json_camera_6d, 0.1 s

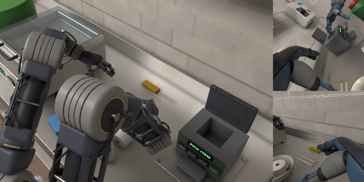R 3 69 938, -56 8 83, 57 -68 45, 80, tips 12 -8 104, 18 83 106, 3 87 105, -11 87 102. L -141 -64 1062, 43 73 53, -85 12 51, 81, tips 13 11 103, 20 -89 104, 5 -90 106, -9 -34 56. Camera 922, -1 -71 -70
{"right": {"position": [0.003, 0.069, 0.938], "rotation": [-0.602, -0.725, -0.334, 0.572, -0.684, 0.454], "gripper": 0.080, "thumb": [0.012, -0.008, 0.104], "index": [0.018, 0.083, 0.106], "middle": [0.003, 0.087, 0.105], "ring": [-0.011, 0.087, 0.102]}, "left": {"position": [-0.141, -0.064, 1.062], "rotation": [-0.308, 0.669, -0.676, -0.851, 0.125, 0.511], "gripper": 0.081, "thumb": [0.013, 0.011, 0.103], "index": [0.020, -0.089, 0.104], "middle": [0.005, -0.090, 0.106], "ring": [-0.009, -0.034, 0.056]}}

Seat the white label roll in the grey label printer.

{"right": {"position": [-0.030, 0.094, 0.964], "rotation": [-0.570, -0.709, -0.416, 0.481, -0.698, 0.530], "gripper": 0.080, "thumb": [0.013, -0.008, 0.104], "index": [0.018, 0.087, 0.104], "middle": [0.003, 0.087, 0.105], "ring": [-0.011, 0.087, 0.102]}, "left": {"position": [-0.141, -0.063, 1.062], "rotation": [-0.308, 0.669, -0.676, -0.851, 0.124, 0.511], "gripper": 0.081, "thumb": [0.013, 0.011, 0.103], "index": [0.020, -0.089, 0.105], "middle": [0.005, -0.089, 0.106], "ring": [-0.009, -0.034, 0.056]}}
